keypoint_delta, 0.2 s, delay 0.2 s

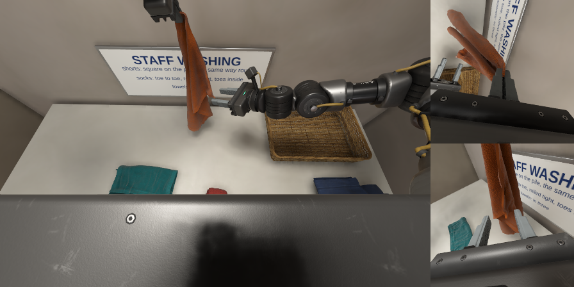R 14 445 413, -79 39 47, 50 -2 86, 47. L -94 222 474, 14 82 56, 0 -57 82, 3. Base. Head 0 63. Camera 817, 0 89 45, 100 0 0

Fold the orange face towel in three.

R495504502502498506504498505 L500500500500502496500497504 B500500500 E499500
